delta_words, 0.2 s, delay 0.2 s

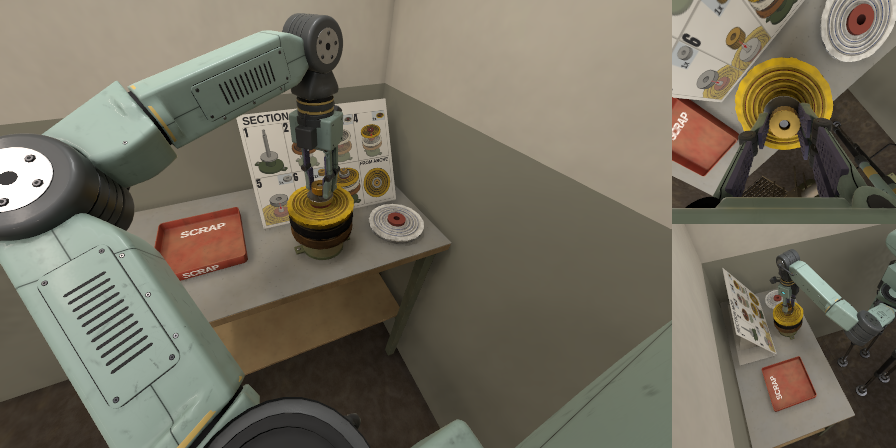R -35 302 451, 0 100 0, 89 0 -45, 35. Camera 1314, 0 68 73, 100 0 0

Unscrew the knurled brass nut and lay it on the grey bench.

R up 2 near 1 ccw 52 close 8
